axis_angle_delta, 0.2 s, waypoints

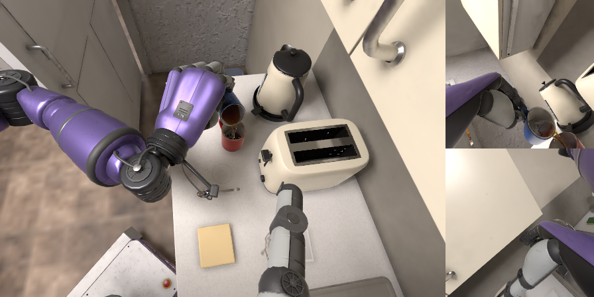R 624 -361 480, 94 -1 -35, -1 -100 0, 168, tips 26 -19 216, 37 182 218, 7 183 219, -22 184 213, -49 181 180. L 891 10 205, 76 16 -63, -61 -13 -78, 0, tips 25 -73 216, 37 -90 218, 6 -94 219, -22 -90 213, -48 -93 191. Camera 536 -227 726, 36 23 -91, 60 -80 4

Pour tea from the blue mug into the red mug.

right position: 0.0 0.1 0.0; rotation: -0.86 -0.40 0.30 0.1
left position: -0.5 -0.4 0.2; rotation: 0.84 -0.54 -0.04 3.7; thumb: 0.0 -2.7 -1.1; index: -0.3 1.5 -0.6; middle: 0.2 1.5 -0.8; little: 0.0 0.0 0.0
